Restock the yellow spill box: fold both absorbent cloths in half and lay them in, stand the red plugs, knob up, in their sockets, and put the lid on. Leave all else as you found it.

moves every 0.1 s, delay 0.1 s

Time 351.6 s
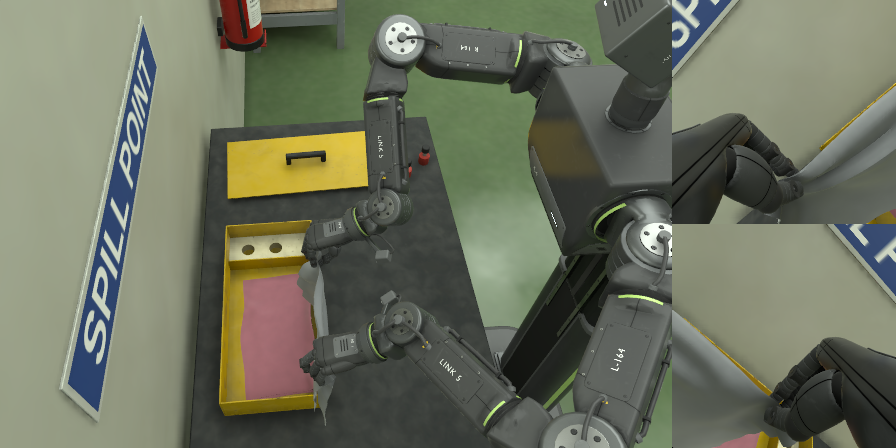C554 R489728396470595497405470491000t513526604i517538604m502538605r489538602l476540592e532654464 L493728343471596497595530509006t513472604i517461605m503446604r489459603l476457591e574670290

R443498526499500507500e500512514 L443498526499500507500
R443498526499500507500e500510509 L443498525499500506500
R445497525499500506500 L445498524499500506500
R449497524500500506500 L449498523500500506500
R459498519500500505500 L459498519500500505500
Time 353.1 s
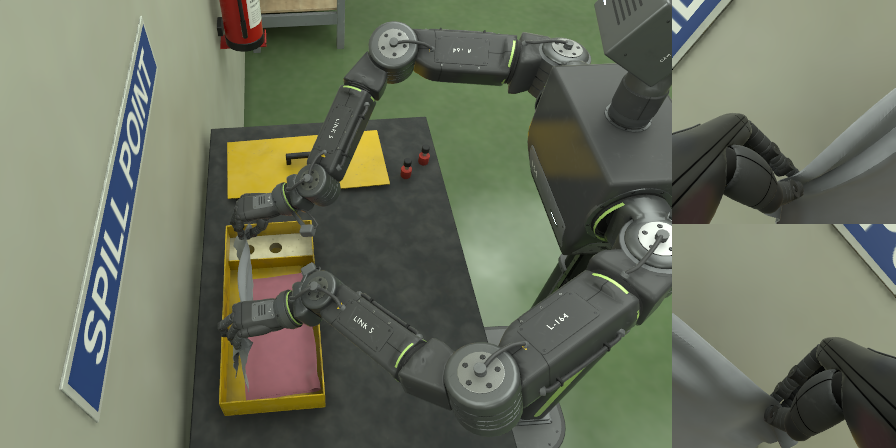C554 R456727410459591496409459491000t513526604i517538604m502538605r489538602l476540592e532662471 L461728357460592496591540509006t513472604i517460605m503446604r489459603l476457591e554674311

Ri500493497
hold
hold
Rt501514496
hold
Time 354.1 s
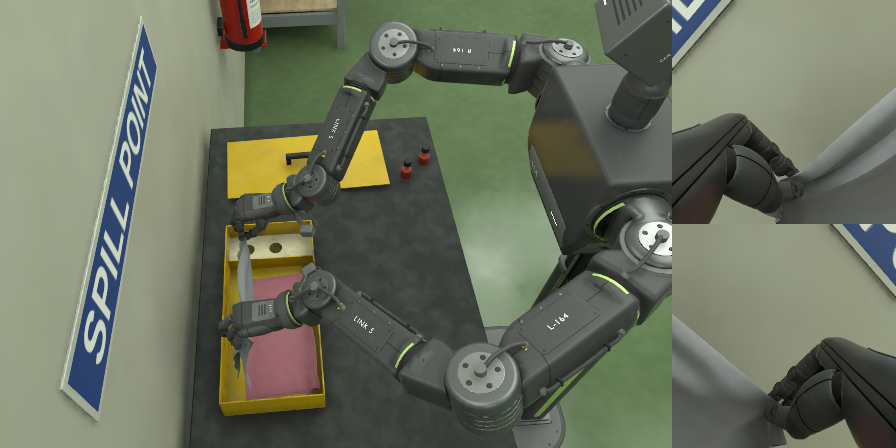C554 R456727410459591496409459491000t514527604i518538604m502537605r489538602l476540592e532662471 L461728357460592496591540509006t513472604i517460605m503446604r489459603l476457591e554674311

hold
hold
hold
hold
hold
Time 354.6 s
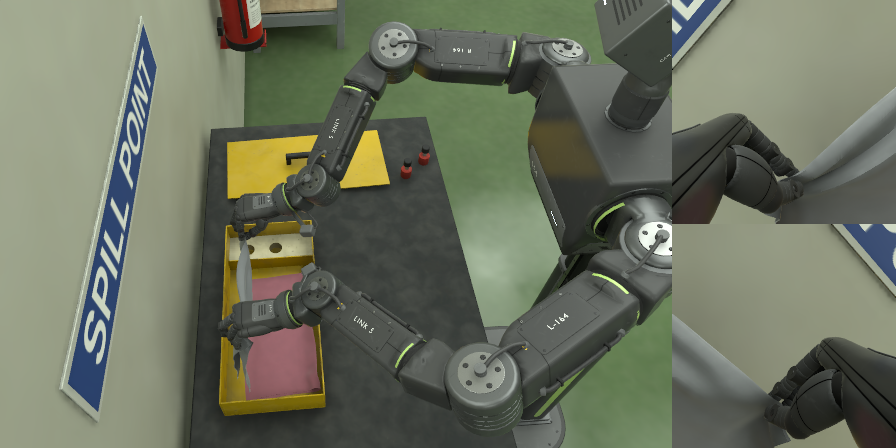C554 R456727410459591496409459491000t513527604i518538604m502538605r489538602l476540592e532662471 L461728357460592496591540509006t513472604i517460605m503446604r489459603l476457591e554674311

hold
hold
hold
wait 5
R499503502 L499502501
R496508503 L496507503
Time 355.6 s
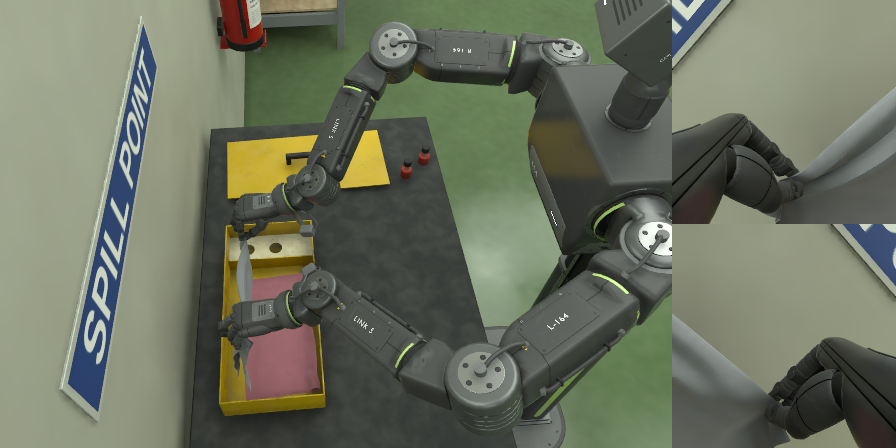C554 R456727410459591496409459491000t513527604i518538604m502538605r489538602l476540592e532662471 L461728357460592496591540509006t513472604i517460605m503446604r489459603l476457591e554674311

R491516505 L491516505
R486522506 L486523506
R484529506 L484529506e490517524
R483532504 L483532504e489518527
R486533502 L486533502
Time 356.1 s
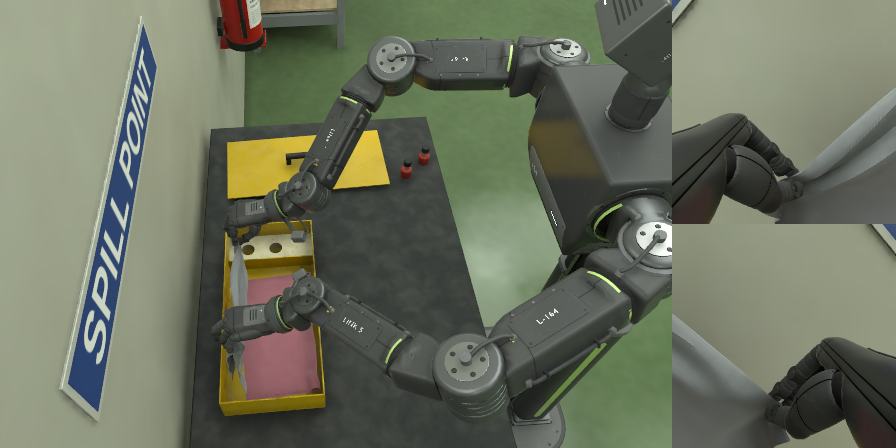C554 R451736411460591496409460491000t513527604i518538604m502538605r489538602l476540592e532668468 L456736358460592496591540509006t513472604i517460605m503446604r489459603l476457591e551678316

R489533501500500500500e504535481 L489533501
R498532500500500498500 L498533501500500499500
R508531501500500497500 L508531501500500497500
R518529502501500495500e505522500 L518529502500500495500
R524528503501500494500e505519506 L525527502500500494500
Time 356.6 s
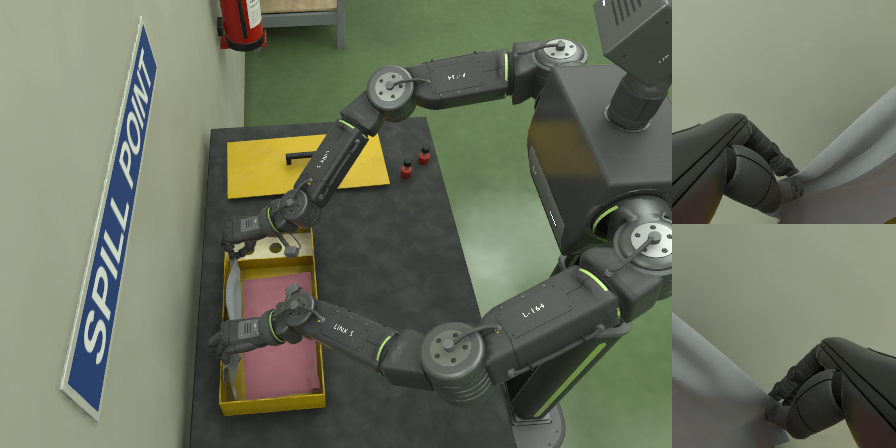C554 R449750411462592496408462491000t513528604i519538604m502538605r489538602l476540592e533680462 L453750359462593496592538508006t513472604i517460605m503446604r489459603l476457591e550686324

R528527503501500493500 L528527502500500493500
R530527503501500493500 L530527502501500493500
R530526503500500493500 L530526503501500492500e505507496
R531526503500500493500 L530525503501500492500e505506496
R530525503500500493500 L530525503500500492500e505506497
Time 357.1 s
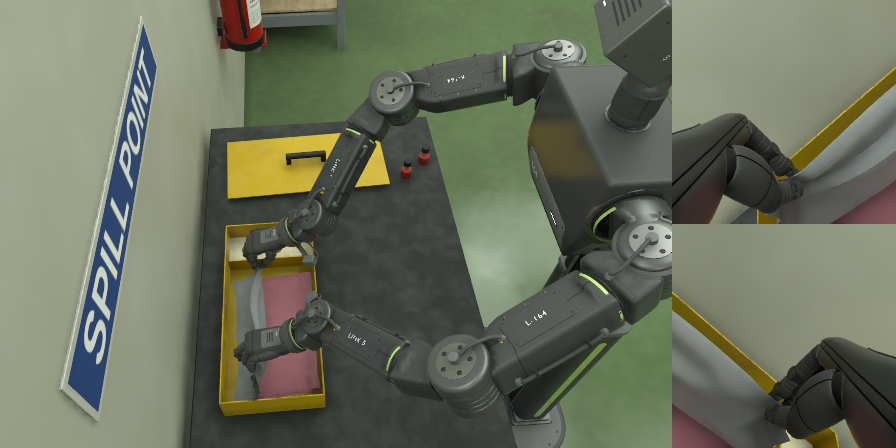C554 R460762413471596497405471491000t513528604i519538604m502538605r489538602l476540592e535686466 L465762360472596497595529509006t513472604i517461605m503446604r489459603l476457591e552690322

R530525504501500492500 L531525503500500493500e505508497
R530524504501500492500 L530524503501500493500
R529522503501500492500 L529523503501500493500
R528521503501500493500 L528521502501500493500
R526519502501500494500 L526518502500500493500
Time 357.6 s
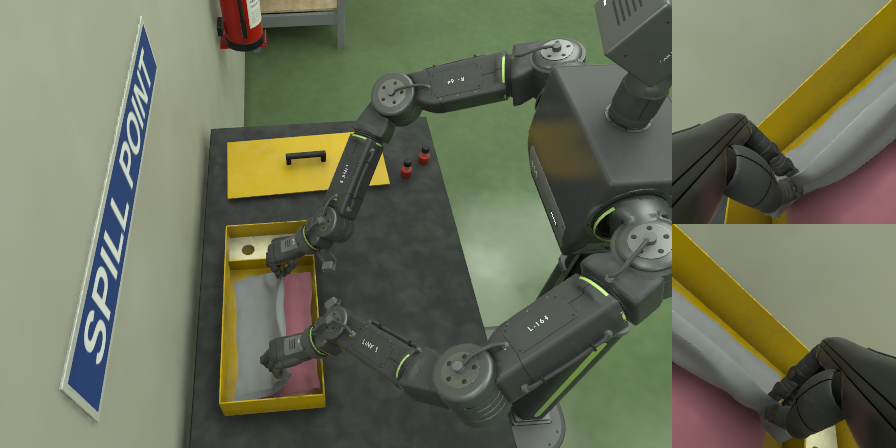C554 R472772414482598498402482490000t513528604i519538604m502538605r489538602l476540592e537689469 L477773361482598498598518509006t513472604i517461605m503446604r489459603l476457591e555693319

R520515502501500495500 L521515502500500494500
R515511502500500496500 L515510502
R509506502 L509505501500500498500
hold
hold
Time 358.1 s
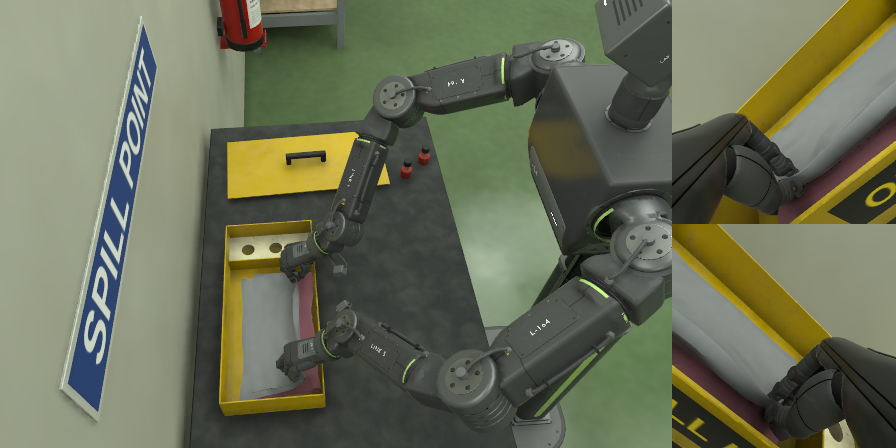C554 R479778415488599499401488490000t513528604i519538604m502538605r489538602l476540592e538692471 L484778361488599498599512509006t513472604i517461605m503446604r489459603l476457591e557696318

L501500500
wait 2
Rt501510497i498496498m501500499r500503500l500502500 L501499501t501489497i500505498m500499500r500498500l500498501
Rt500499500i500509502m500512501r499510501l498511502 Lt500500499i501491502m500494501r500492500l497490502
Rt500487501i500524503m499525501r499523501l499525501 Lt500513500i501477502m500488501r499478501l499480501
Rt500482501i500528501m500524501r500527501l501525499 Lt500517500i500474501m500488501r500476500l500479500
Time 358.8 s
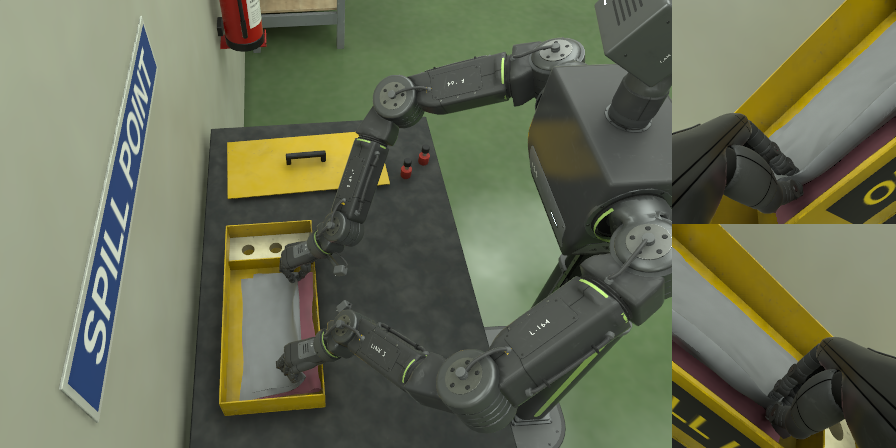C554 R479778415488599499401488490003t513528604i518543605m503544606r489545603l475547593e538692471 L484778361488599498599512509009t513472604i518458606m503442605r489454603l475451593e557696318

Ri499520499m501515499r500519499l502517498 Lr501483499
Ri499510499m501509499r501509498l502508499 Lt500508500i500489498r501491499l501491499
Ri500503499r501503499l501504499 Ll502495499
Ll501497499
hold
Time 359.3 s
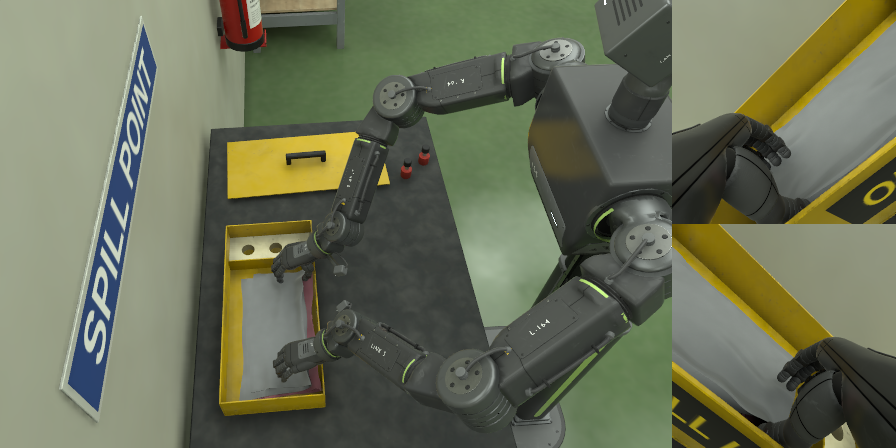C554 R479778415488599499401488490044t512511605i518568605m503567606r489568602l477569592e538692471 L484778361488599498599512509044t513489604i518432605m503432605r490432602l477431592e557696318

hold
R501498500
L501498500
hold
R501498500
R501495501e497495498 L501495500
R501491501 L502491500
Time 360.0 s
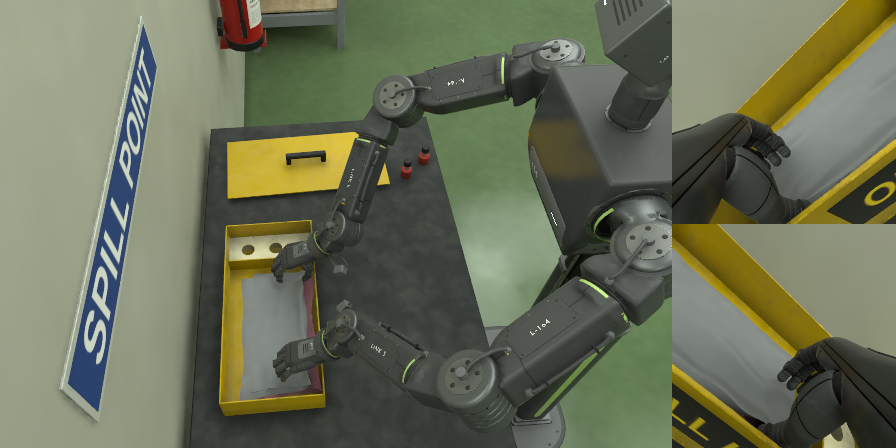C554 R479777415488599499401488490045t512510605i518568605m503568606r490568602l477570591e538691471 L484778361488599498599512509045t513490604i518432605m503432605r490431602l477430592e557695318

R502481501 L501480500e497487494
R502466500 L501466501e497479489
R504453500500500499500 L503453501500500499500e497471485
R508445501500500498500 L508445501500500498500e499467481
R516445502501500495500 L516444502501500495500e501466480
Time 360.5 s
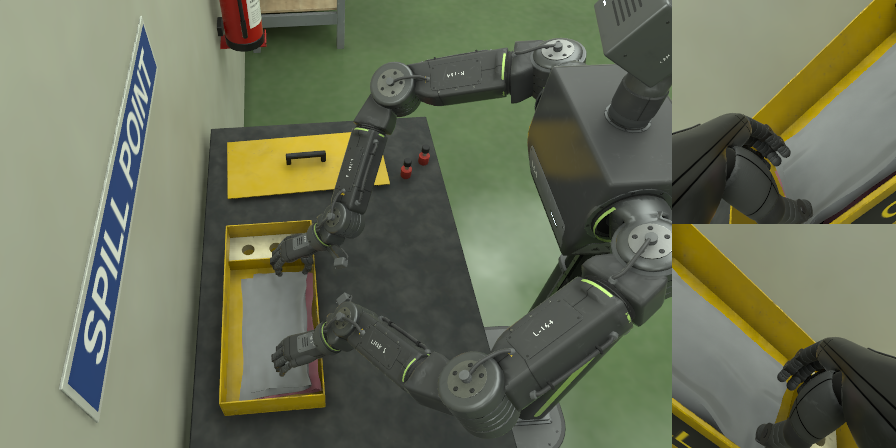C554 R480768415488599499401488491045t512510605i518568605m503568606r490568602l477570591e536685474 L484768361488599498599512509045t513490604i518432605m503432605r490431602l477430592e556690314

R527449503501500492500 L527450503501500492500e504469480
R531460503501500491500 L531460503501500491500e505474483
R529471503501500491500 L529471503501500492500
R521483503 L521482502500500494500
R512491502 L512491502
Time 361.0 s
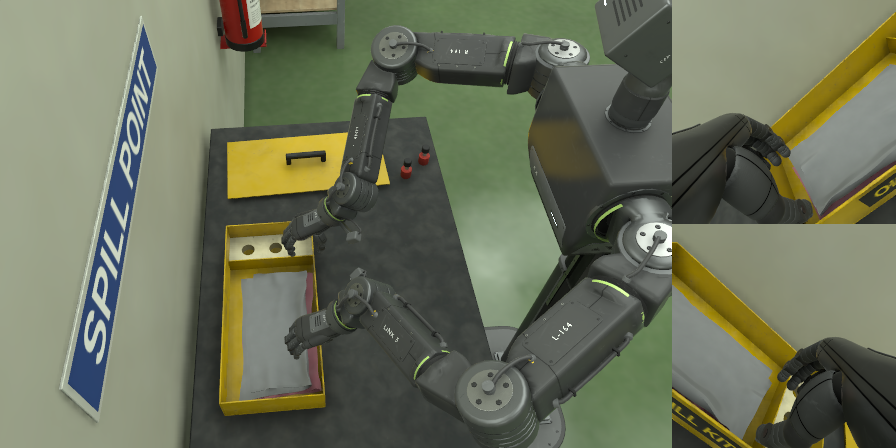C554 R490748416497600499400497491045t512510605i518568605m503568606r490568602l477570591e536670483 L495748362497600500599503510045t513490604i518432605m503432605r490431602l477430592e559677305

hold
hold
R501499500500500499500
hold
hold
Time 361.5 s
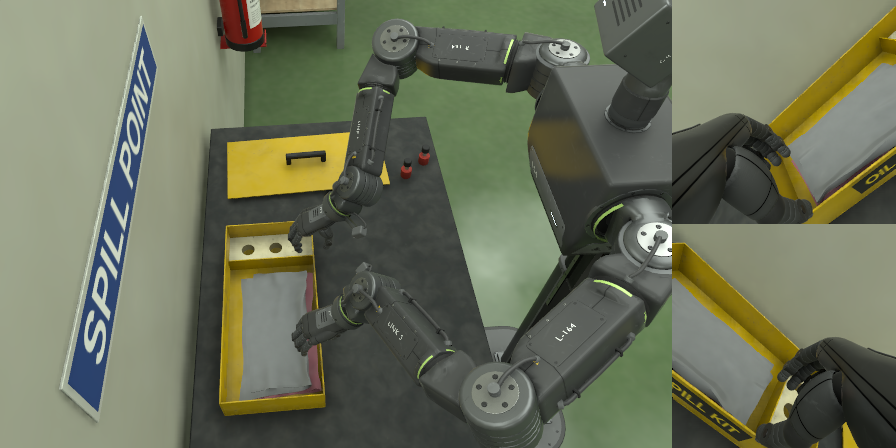C554 R492747416500600500400500491045t512510605i518568605m503568606r490568602l477570591e536669484 L497747363500600499600500510045t513490604i518432605m503432605r490431602l477430592e559676305

hold
B500500499
B501496493
B503490481
B505483467
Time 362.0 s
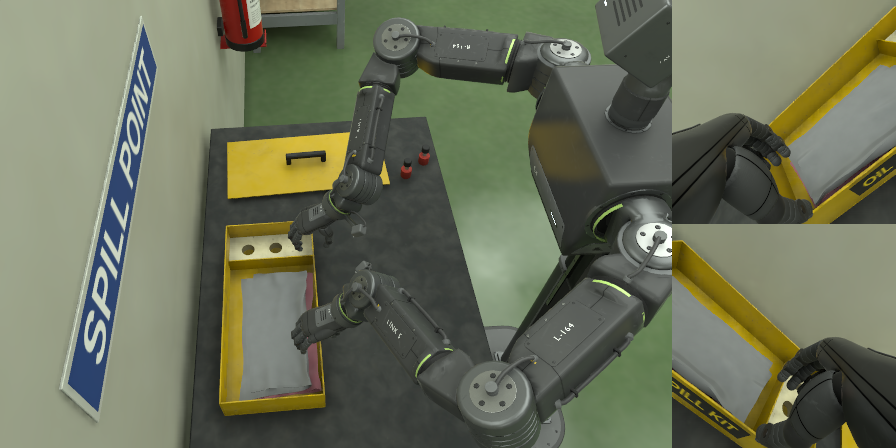C554 R492747420500600500400500493045t512510605i518568605m503568606r490568602l477570591e537669488 L495747367500600500600500507045t513490604i518432605m503432605r490431602l477430592e556676308

B506476454
B507470444
B508465435
L502499501500500500500 B509462428
B509460424
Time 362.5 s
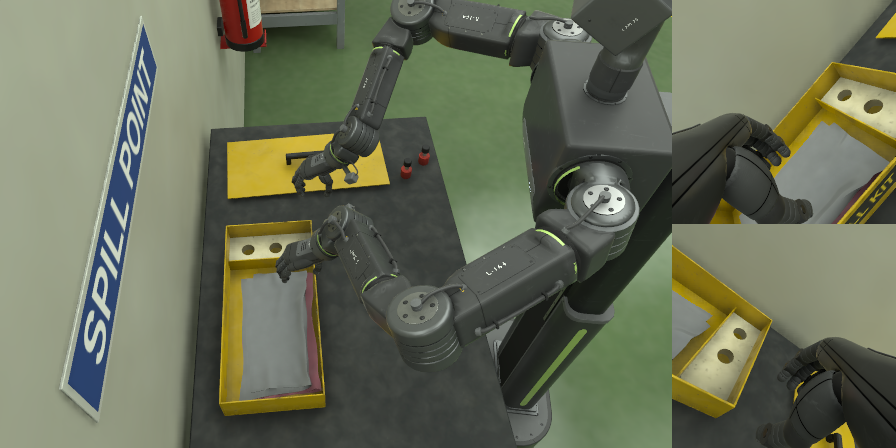C554 R493747466500600500401500514045t512510605i518568605m503568606r490568602l477570591e552669522 L485747413500600499599500486045t513490604i518432605m503432605r490431602l477430592e532676343

B509460424
B509461425
B508463430
B507467437
B507472446
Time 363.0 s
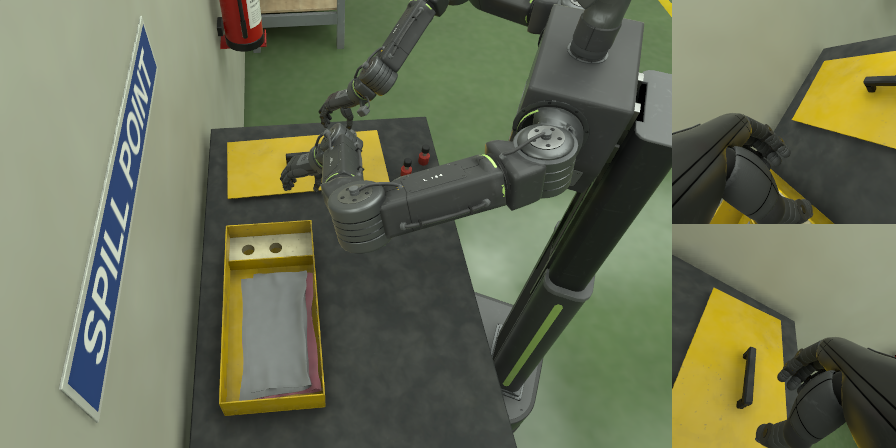C554 R506747516500600500407500538045t512510605i518568605m503568606r490568602l477570591e574669552 L486747466500600499593500463045t513490604i518432605m503432605r490431602l477430592e516676381

B506478457
B504485471
B502492485
hold
hold
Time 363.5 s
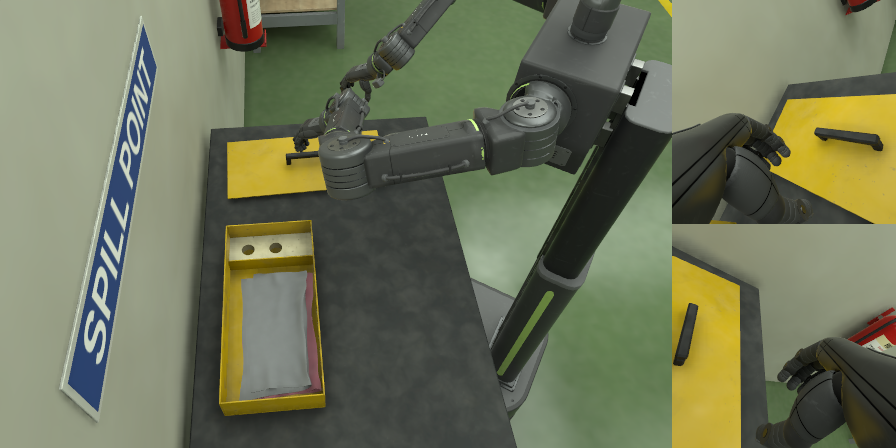C554 R517747538500600499412500548045t512510605i518568605m503568606r490568602l477570591e591669569 L491747491500600499588500452045t513490604i518432605m503432605r490431602l477430592e510676408

hold
L501499500
hold
hold
hold
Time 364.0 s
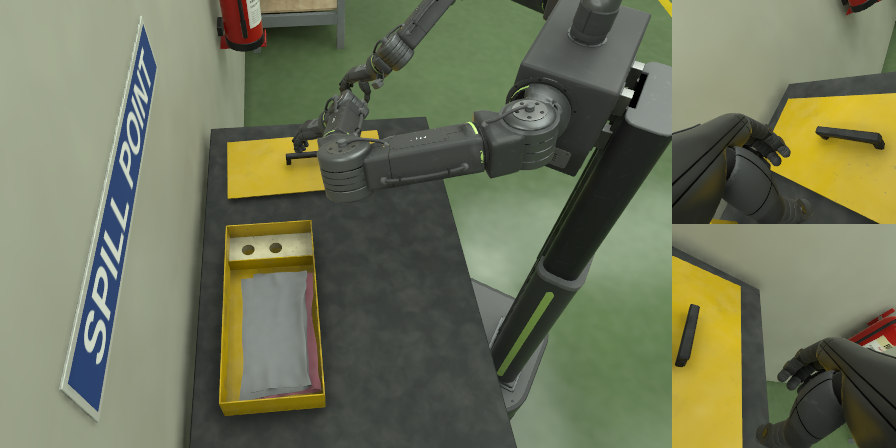C554 R517747537500600500412500548045t512510605i518568605m503568606r490568602l477570591e591669569 L491747491500600500588500452045t513490604i518432605m503432605r490431602l477430592e510676408

hold
hold
Lt500501501i500499501
Lt500506501i500493501m500496500r500506498l501502500
Lt500513501i501489501m501489501r500523488l502515498
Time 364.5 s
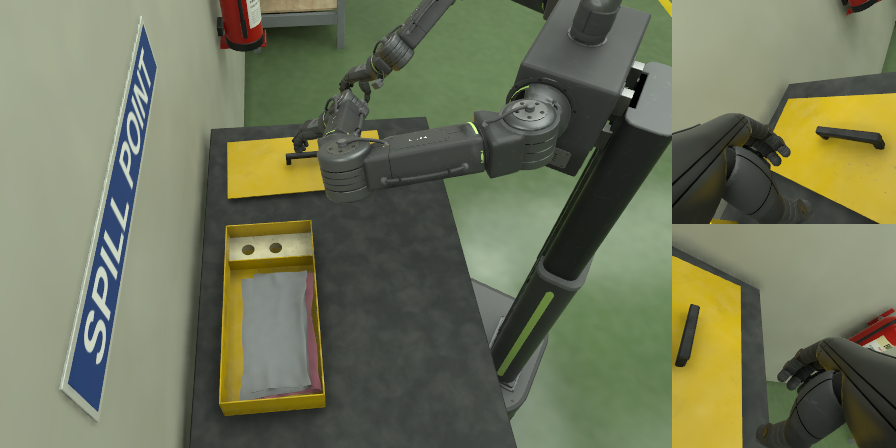C554 R517747537500600500412500548045t512510605i518568605m503568606r490568602l477570591e591669569 L491747490500600500588500452046t513490605i518431606m503432605r490431602l477430592e510676408

Lt500517499i502483499m502482500r501532472l505534484
Lt500514498i502488499m502483500r502527462l505534466
Lt500508498i501492498m501489499r502512467l503519463
Lt500504499r501502482l501504478
hold
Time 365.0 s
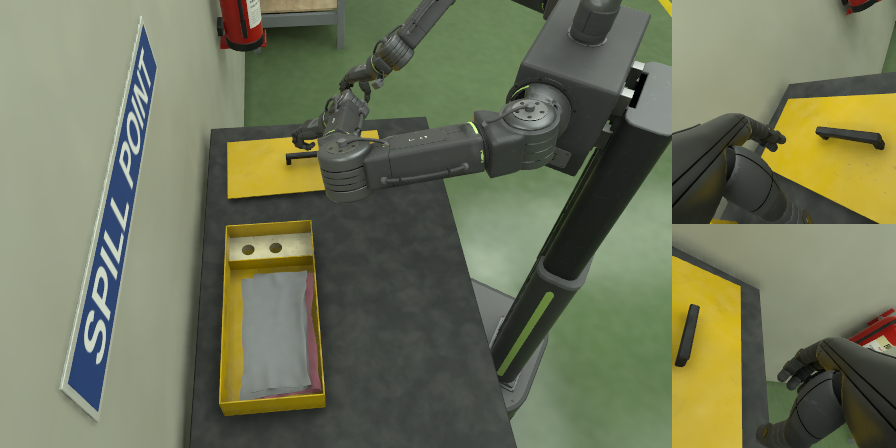C554 R517747537500600500412500548045t512510605i518568605m503568606r490568602l477570591e591669569 L491747490500600500588500452080t513509604i520413605m505411606r492467560l482468556e510676408

Lt500499500i500501500m500500499r500500498l500499496
R505499503 L504500501500501500500t500494501i500506500m500506500
R510497507500501500500 L509500502500502500500t500488501i500510500m500512500r500500499
R521495517 L519502504500505500500t500486500i500509499m500513500
R533492526500502500500 L530503506500508500500t500488500i500509499m500512500
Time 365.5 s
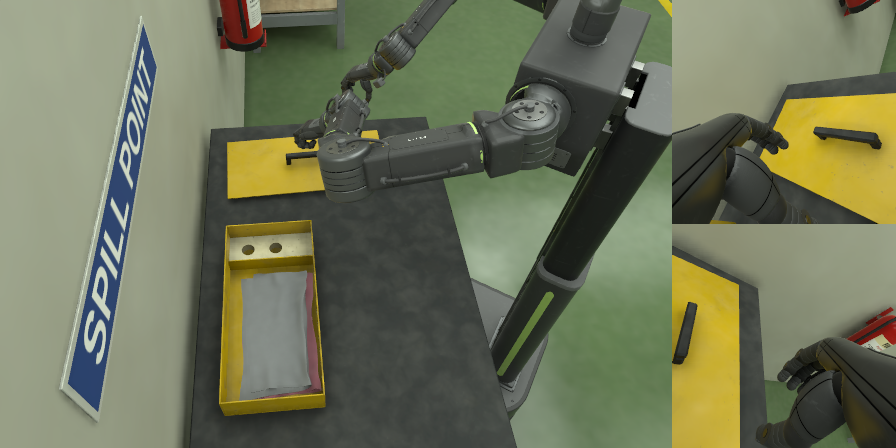C554 R518746539500600500413500549045t512510605i518568605m503568606r490568602l477570591e592669570 L492747491500600500587500451068t513501605i520422606m505419605r492466556l482467550e510676408

R543491535500503500500e544490526 L538504508500510500500t500489500i500510500m500512500
R549489540500504500500e551488526 L544505509500512500500t500494500i500503500m500503500
R552489542500504500500e556487524 L545505510501512500500t500490499i500505500m500504499r500500498l500500499
R552489542500504500500 L546506510501513500500t500498500m500504500r499500500l501500500
R552489542500504499500 L546506510500513499500t500497500m500503500r499500500
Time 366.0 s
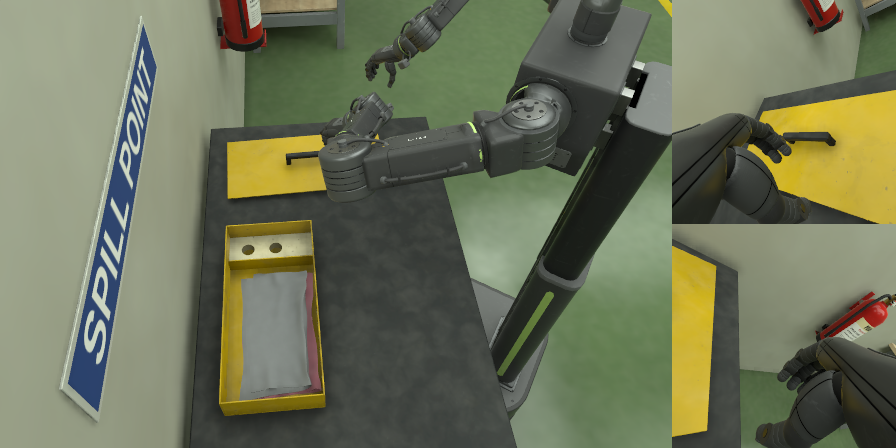C554 R536742554499600500415499552045t512510605i518568605m503568606r490568602l477570591e610665580 L508749495500600500579500438042t513486604i520432605m505431605r492466555l482467549e510679410

R552489542500504499500 L546506509500513500500t500502500r500500501l500500501e501507516
R552488542500504499500 L546506509500512500500m500501500
R552488542500504499500 L546506509500512500500
R552489542500504499500 L546505509500513499500
R551489542500504500500 L545505509500513499500
